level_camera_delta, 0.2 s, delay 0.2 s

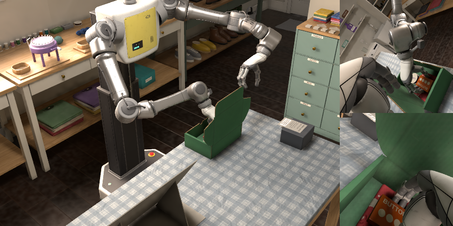R 188 1146 1561, 2 100 -1, 74 -2 -68, 50, tips 13 16 134, 25 82 135, 7 83 135, -12 82 132. L 337 933 1645, 2 95 -31, 91 11 40, 60, tips 12 -13 134, 25 -89 136, 6 -89 136, -11 -89 131. Base. Camera 2059, -2 55 84, 100 4 0

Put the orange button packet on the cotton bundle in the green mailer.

R498501497500500500485t498511499i500496499m500497499r501497499 L500500500500500500501t500500500i500500500m500500500r500500500 B500500500
